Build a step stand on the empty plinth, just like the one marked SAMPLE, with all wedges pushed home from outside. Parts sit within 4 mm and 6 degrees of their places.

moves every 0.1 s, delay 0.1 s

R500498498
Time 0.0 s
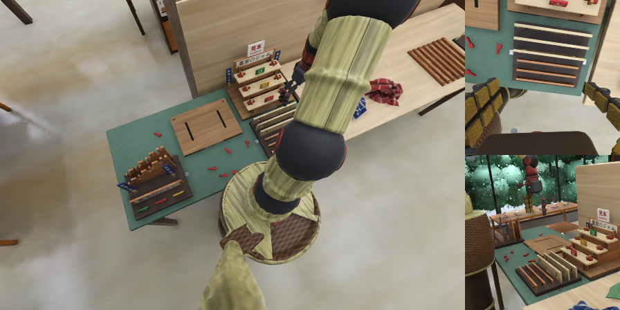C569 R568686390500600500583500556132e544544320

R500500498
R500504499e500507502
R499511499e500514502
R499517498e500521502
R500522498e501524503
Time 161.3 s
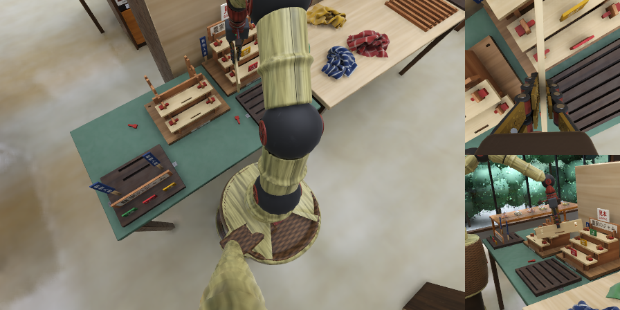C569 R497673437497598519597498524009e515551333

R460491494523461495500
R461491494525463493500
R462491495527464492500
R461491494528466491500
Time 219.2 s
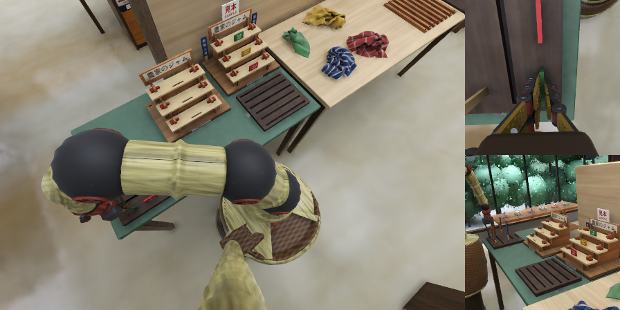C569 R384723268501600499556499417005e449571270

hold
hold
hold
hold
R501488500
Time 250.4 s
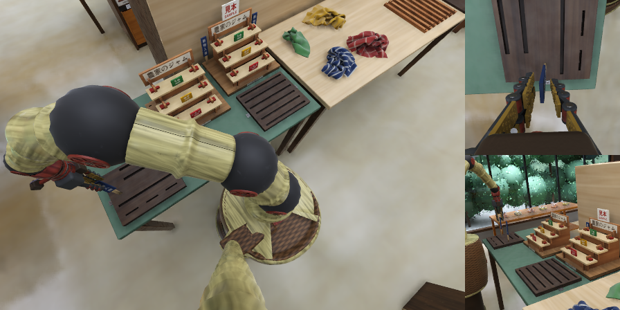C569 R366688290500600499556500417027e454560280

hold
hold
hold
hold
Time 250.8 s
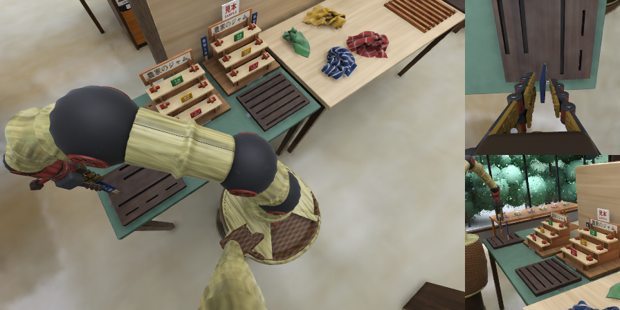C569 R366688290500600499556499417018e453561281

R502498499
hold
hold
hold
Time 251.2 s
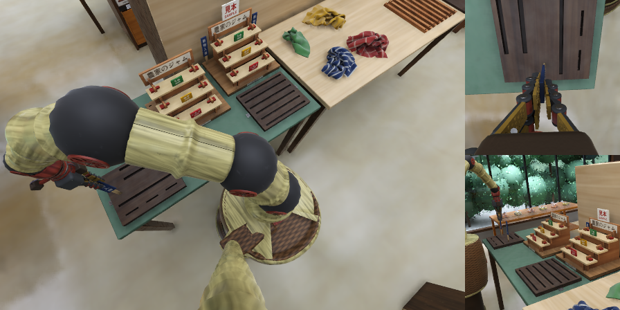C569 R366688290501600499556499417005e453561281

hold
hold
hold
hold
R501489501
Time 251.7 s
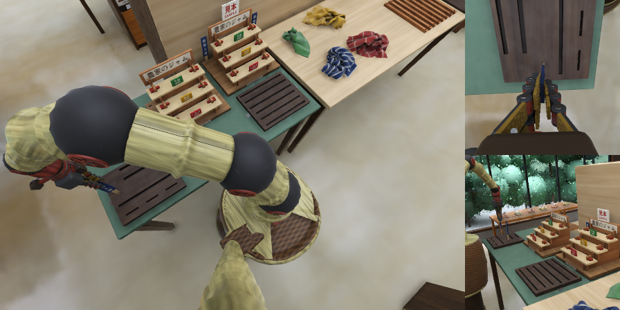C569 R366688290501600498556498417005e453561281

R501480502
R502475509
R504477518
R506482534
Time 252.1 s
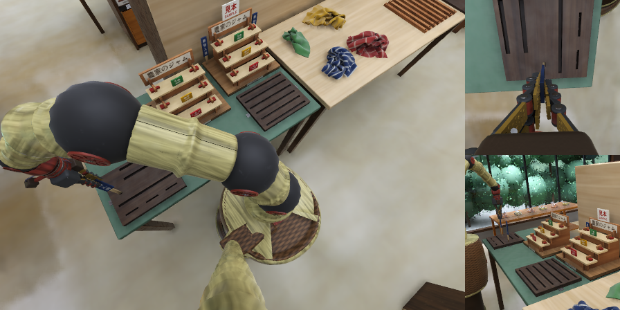C569 R366683291500600499556499417005e456558281

R508487549
R510493561
R510495566
R510496567
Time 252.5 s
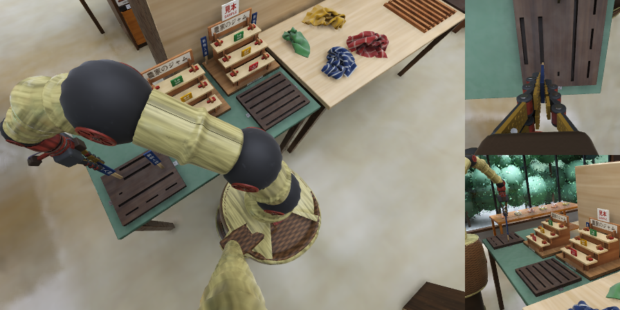C569 R369678312500600499556499417005e458557292

R511496566
R511497566
R511497567
R511498567
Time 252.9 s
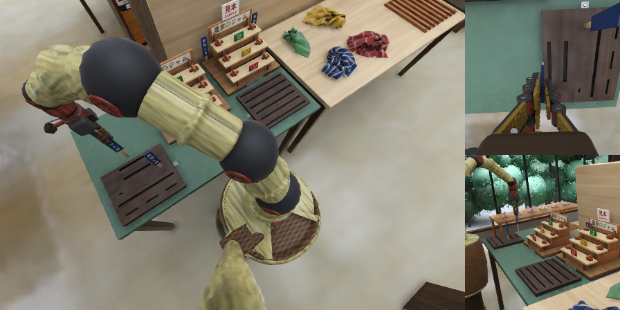C569 R372677335500600498556499417005e459559300

R511498567501500499500
R511498567
R511498567
R511499566
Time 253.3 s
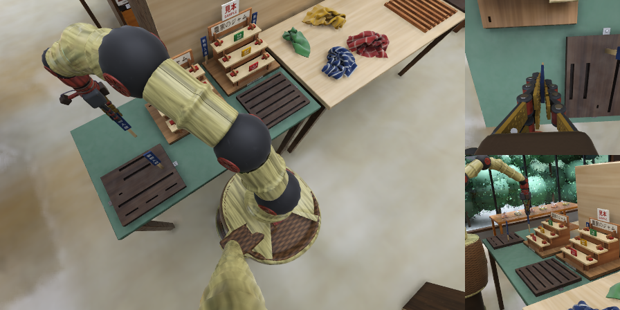C569 R377677365501600498556498417005e458567317

R511499566
R511500566
R510502563
R509504555
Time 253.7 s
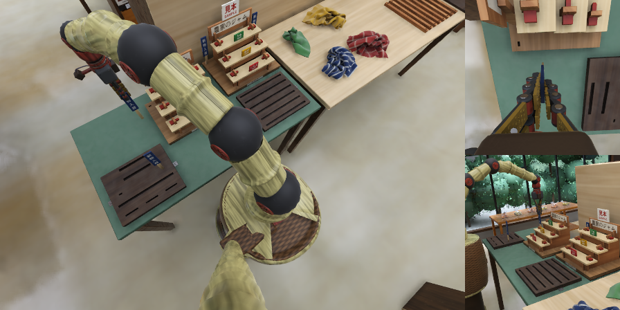C569 R381677392501600498556498417005e458577331

R508506544
R506507529
R504507516
R502504506
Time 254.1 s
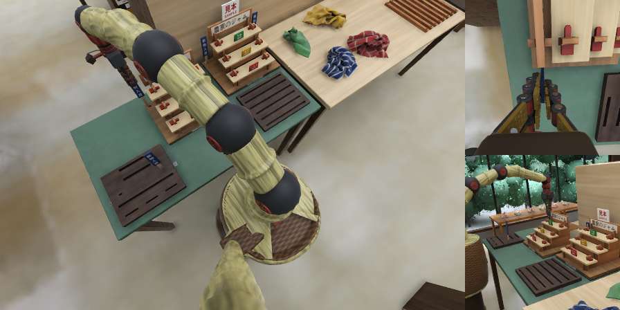C569 R383681407501600499556498417005e457586338

hold
hold
hold
hold
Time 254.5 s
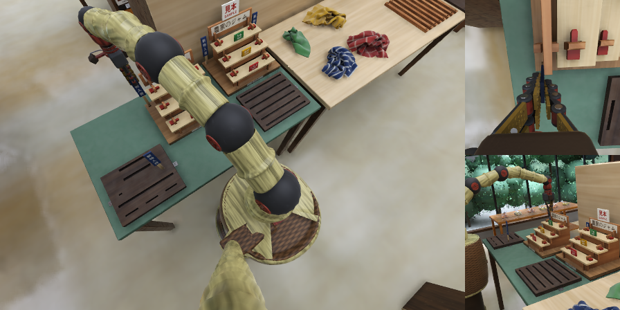C569 R383682409501600499556499417005e457586338

R502501499
R502504499500500501500
R503508499
R503509499
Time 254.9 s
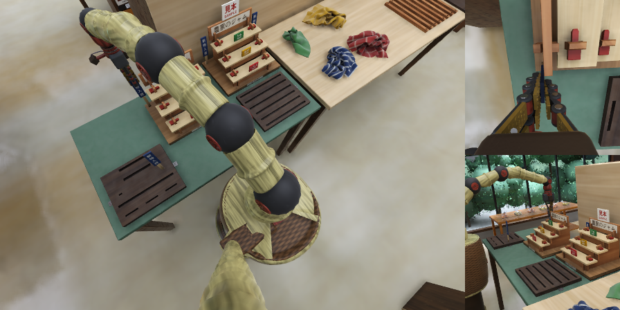C569 R383683409500600499556499417005e457587339

R502509499
R501507499
R501506500
R501505500
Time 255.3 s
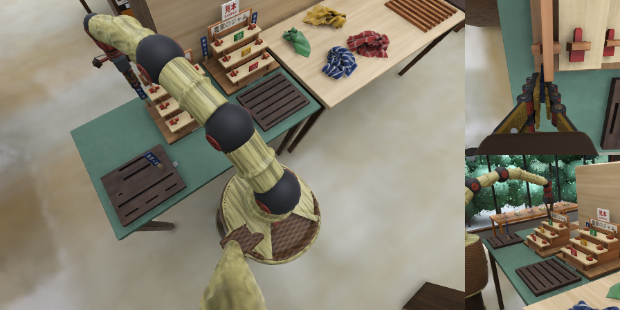C569 R383688409500600499556499417005e457588339

hold
R502500500
hold
hold
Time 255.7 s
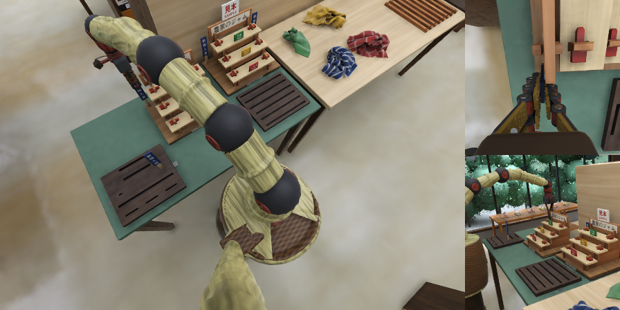C569 R383688409500600499556499417005e456589340

R501500500500500500520
hold
hold
R502500499501500501500
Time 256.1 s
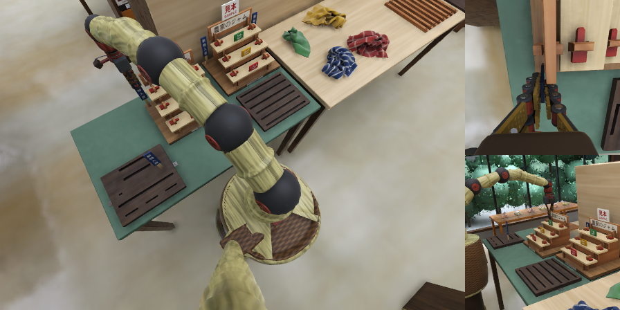C569 R383689409501600499556499417010e456590340

R502497499
hold
hold
hold
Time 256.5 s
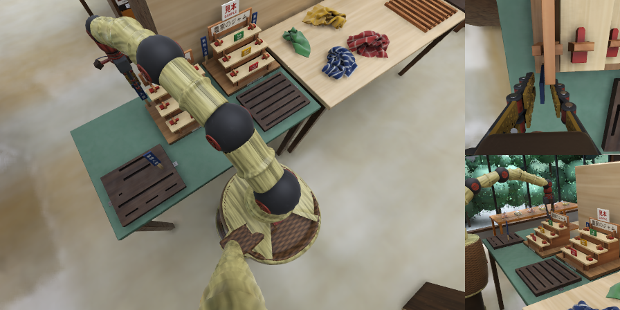C569 R383689409500600499556500417026e457589339

hold
hold
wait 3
R502498499
hold
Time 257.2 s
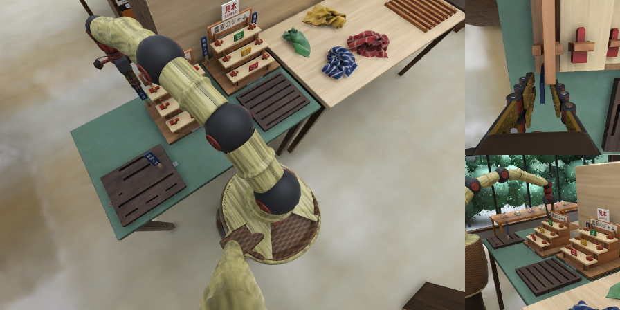C569 R383689409500600499556500417026e457589339

hold
R502488499
R502477499
R502465498
R504463494
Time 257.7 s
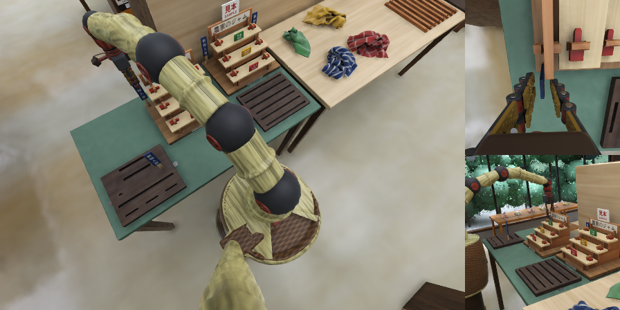C569 R383682408500600500556500417026e458585338

R508469481
R513477466
R518487448
R522491438
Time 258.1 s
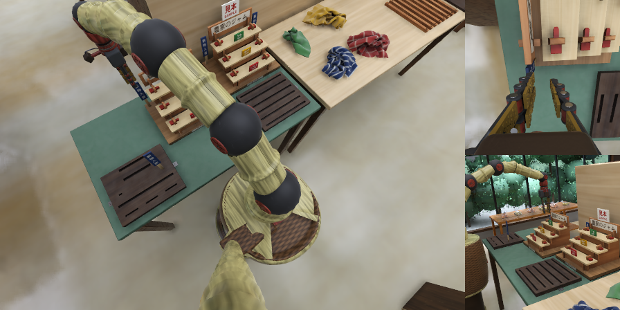C569 R387673396499600500556500417026e463571329

R524497432
R524499432
R523502432
R523503433499500499500
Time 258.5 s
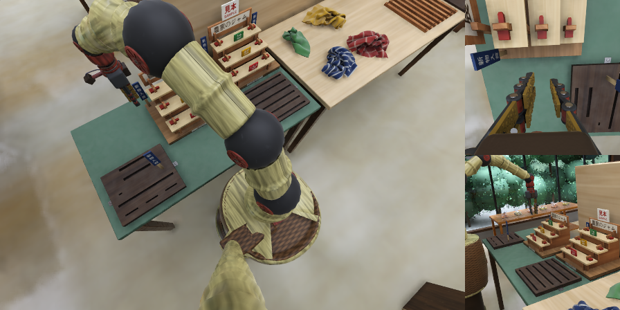C569 R394672373499600501556501417026e469558318

R523504432
R523503432
R523503432
R523503434
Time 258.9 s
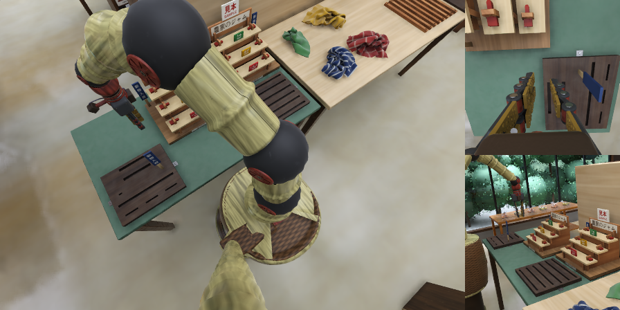C569 R403675346500600501556501417026e477548303

R521503441
R517502451
R512501466
R508501478
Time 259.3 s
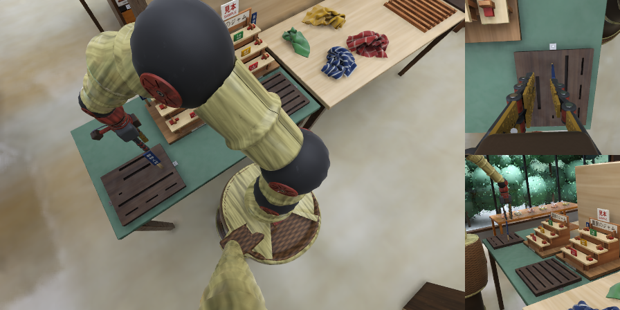C569 R410676325500600501556501417026e485542292

R504500489
hold
hold
R502497500500499500500
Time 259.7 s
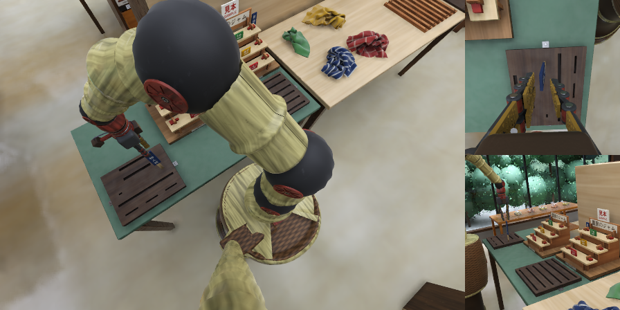C569 R411677320500600500556500417026e486541289

hold
R502498499500500500500
R500501500
R499506500
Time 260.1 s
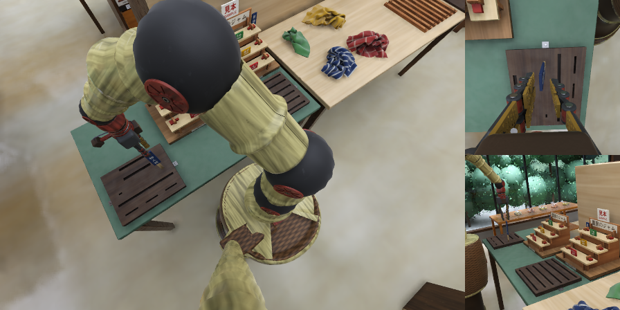C569 R411677320500600500556500417026e486541289

R500514500
R501522499
R502524499
R502519500
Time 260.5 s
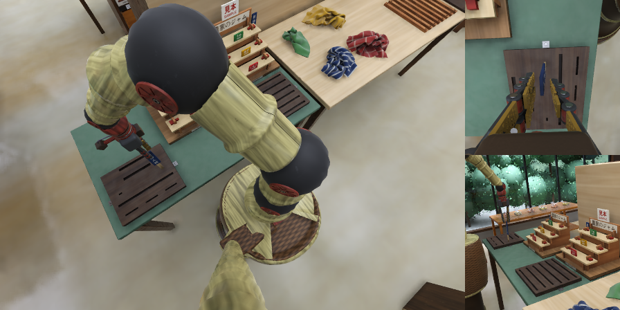C569 R411685320501600500556499417026e482544291

R502511500
hold
hold
hold
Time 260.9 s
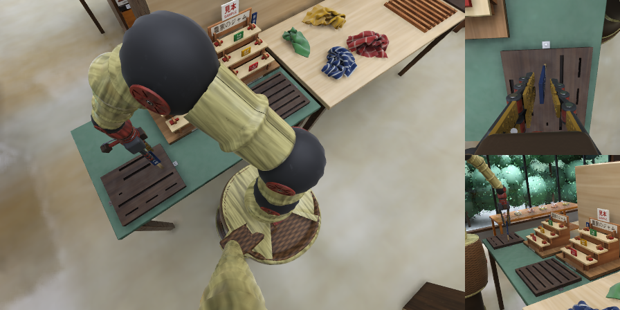C569 R411688320500600500556500417026e480546292

R501498500500500500474
hold
hold
hold
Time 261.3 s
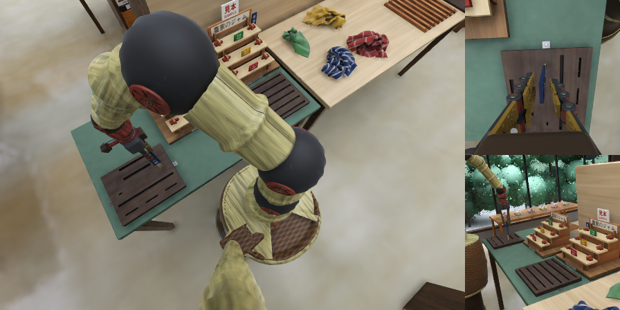C569 R411688320501600500556499417025e480546292

hold
hold
hold
hold
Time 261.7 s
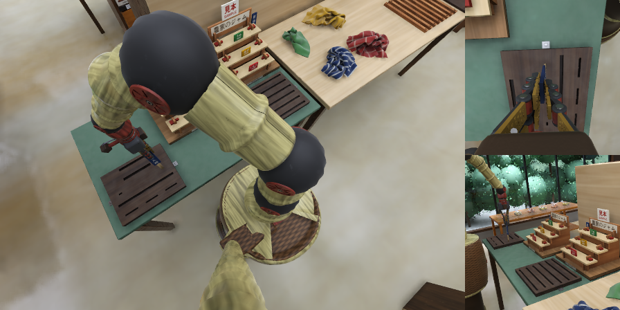C569 R411688320501600499556499417006e480546292

hold
hold
hold
hold
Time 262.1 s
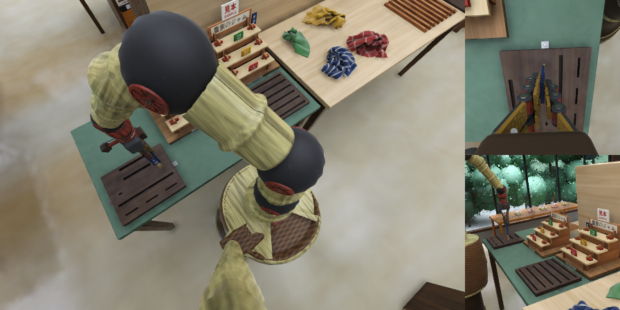C569 R411688320501600499556498417005e480546292

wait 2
R501489500
R501478502
R503468509
R507464519
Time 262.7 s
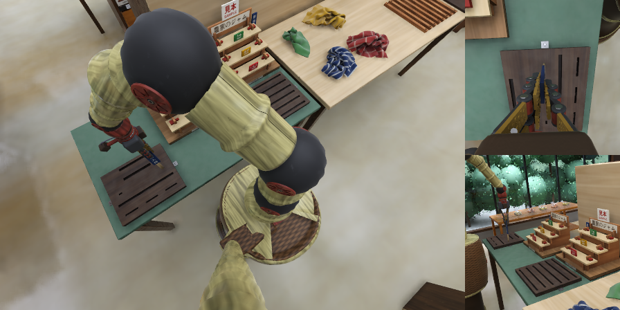C569 R411685320501600499556498417005e482545291

R513463533
R515462547
R518464556
R518465560
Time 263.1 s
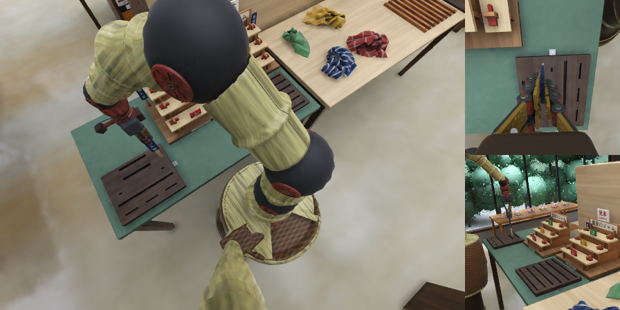C569 R415671333500600499556500417005e489540293

R520468560
R520469561
R521470561
R520470562
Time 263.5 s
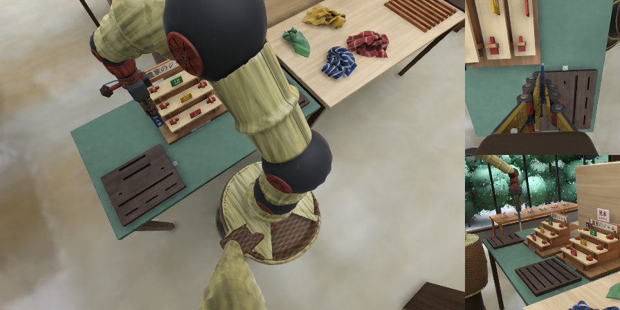C569 R423657359500600499556499417005e494538301

R520471562
R520471562
R520471561
R520471561
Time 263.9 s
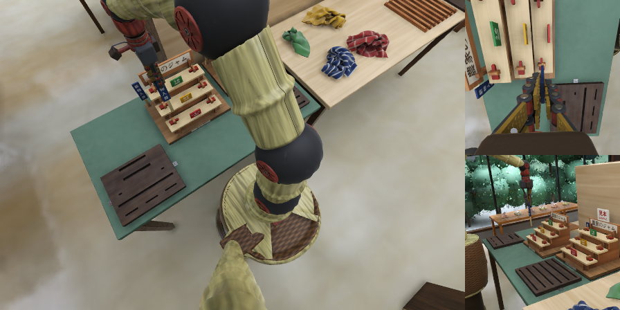C569 R430645383500600499556499417005e495540311

R520471561
R520471562
R521471562
R521471561
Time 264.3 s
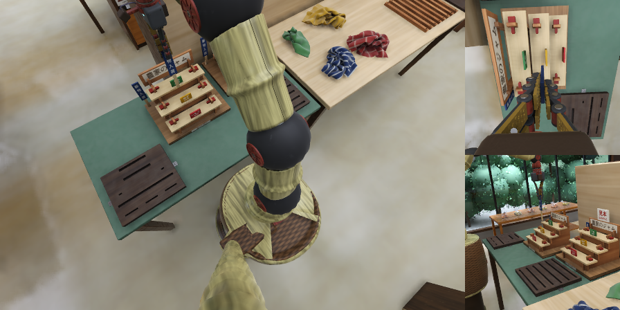C569 R438634408500600499556499417005e494546324

R520471561
R519472560
R518475554
R516478548
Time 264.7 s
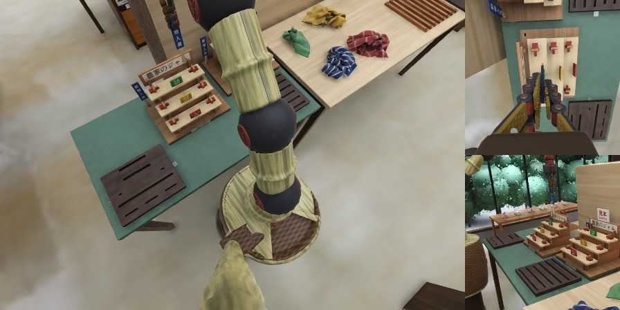C569 R445623432500600499556499417005e493557341

R513483541501500499500
R511491535
R510501530
R509518525500500500500
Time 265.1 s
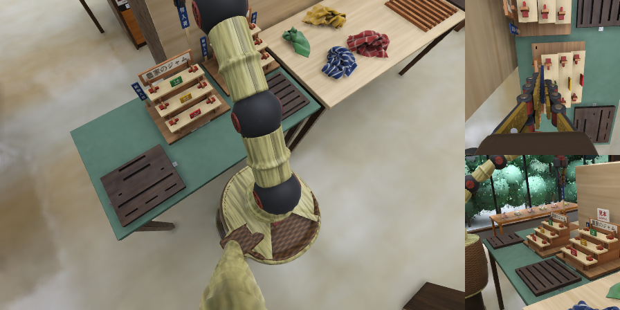C569 R450617448501600499556499417005e491573356

R508535520
R505553513e499524513
R503563506
R502568500
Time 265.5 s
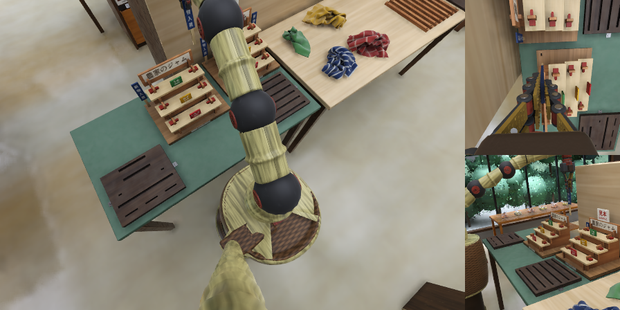C569 R453629456501600499556498417005e491582361

R500569497
R499569497
R499568497
R499560497
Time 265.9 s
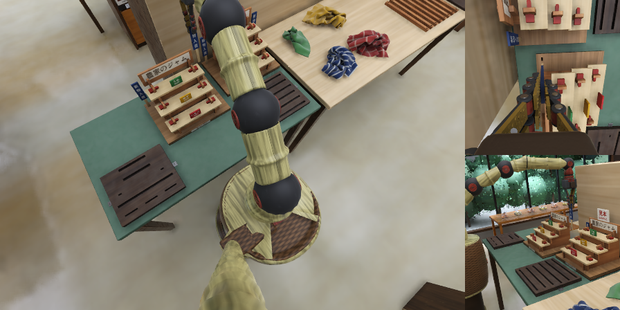C569 R453660457501600499556498417005e492582360

R500550497
R500535497
R500523498
R500511498
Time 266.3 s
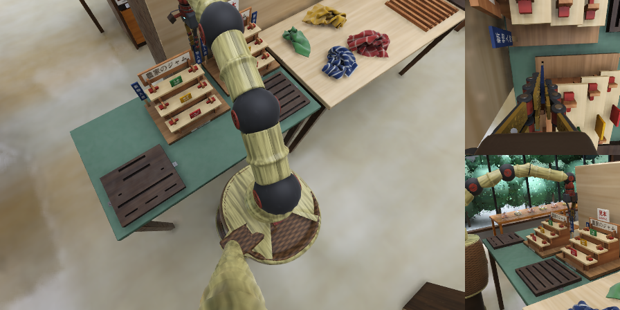C569 R453678456501600499556498417005e491586361

hold
hold
hold
hold
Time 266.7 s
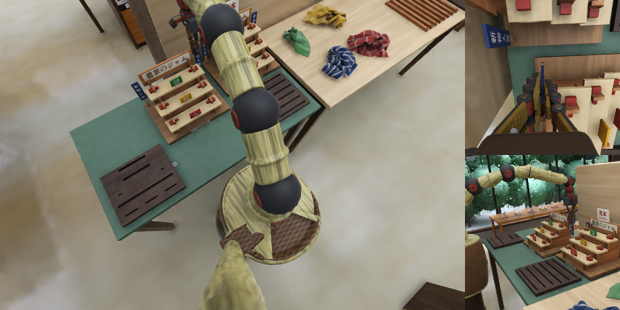C569 R453681456501600499556499417005e491587362

hold
hold
R499498498
hold
hold
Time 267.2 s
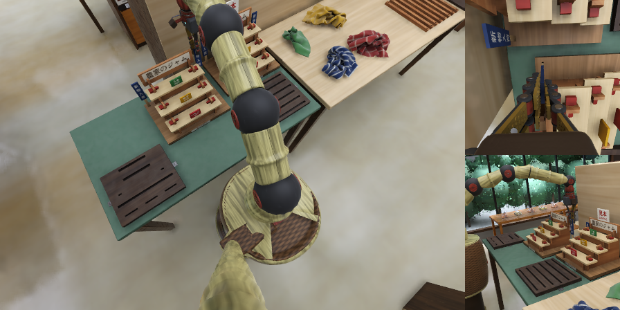C569 R453681456501600499556499417005e491587362

hold
R501501498
R502504498
R502508498500501500500
R501509499
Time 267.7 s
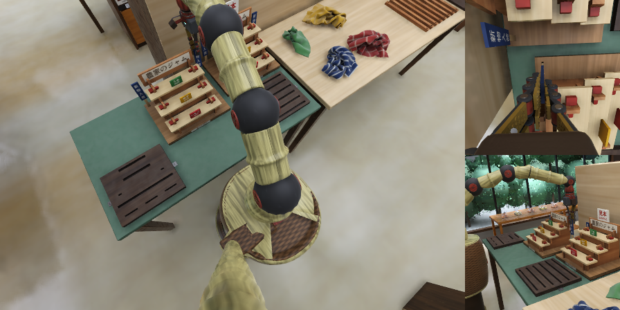C569 R453682456501600499556499417005e491587362

R500509498
R500507498
R500506499
R500505499
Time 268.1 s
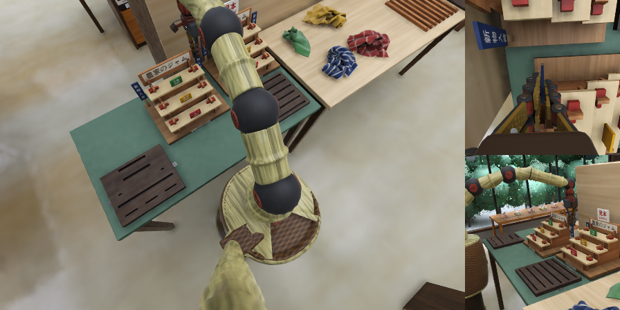C569 R453687456501600499556499417005e491589362

R500503500
hold
Re499516502
hold
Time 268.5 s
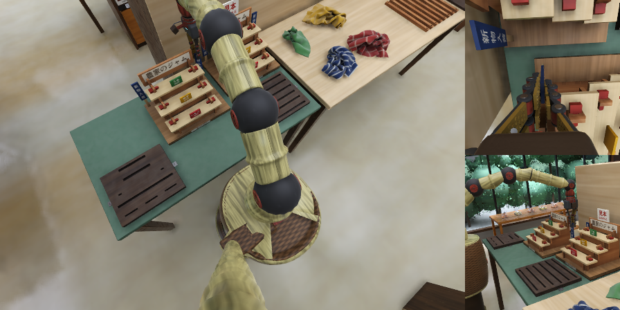C569 R453688457501600499556498417005e490591363

Re499513501
hold
hold
hold
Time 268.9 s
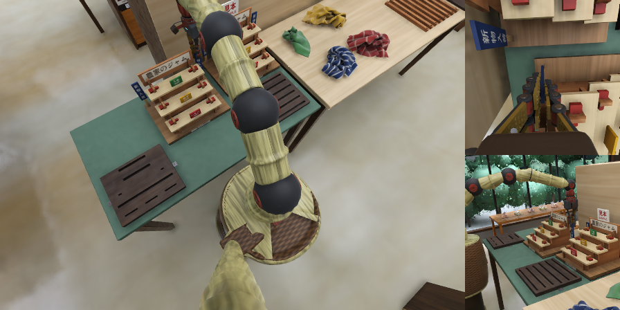C569 R453688457501600499556499417005e490591363

R500499498501500500520
hold
hold
hold
hold
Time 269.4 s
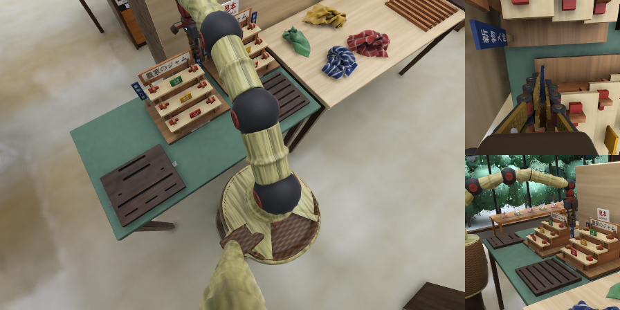C569 R453688457501600499556499417009e490591363

hold
hold
hold
hold
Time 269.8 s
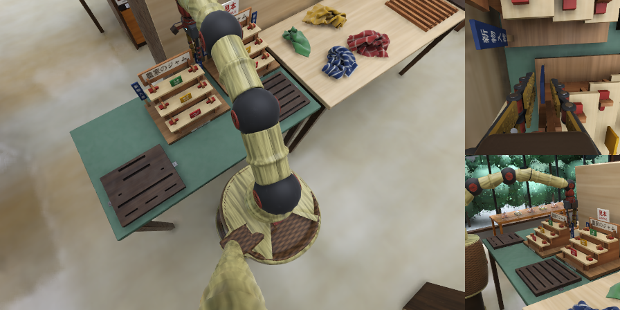C569 R453688457501600500556499417026e490591362

hold
R501490499
R501480499
R501468498
R502464495500500500540
